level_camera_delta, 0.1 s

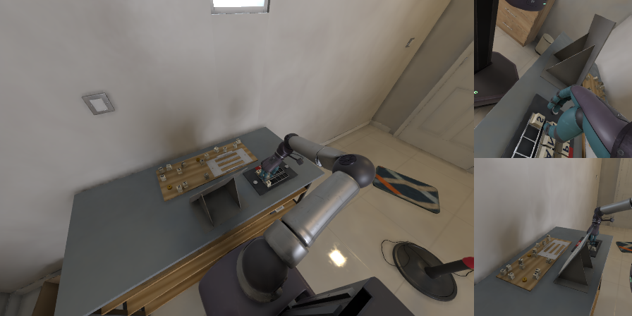R 171 689 548, -3 100 3, -88 -1 -48, 30, tips 14 24 124, 24 69 126, 6 69 125, -10 42 58, -22 41 52. Base. Head -31 44. Camera 1518, 0 70 71, 100 0 0

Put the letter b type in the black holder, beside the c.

R458496516501510500501t501501500i500500500r500497504l500500505 B500500500
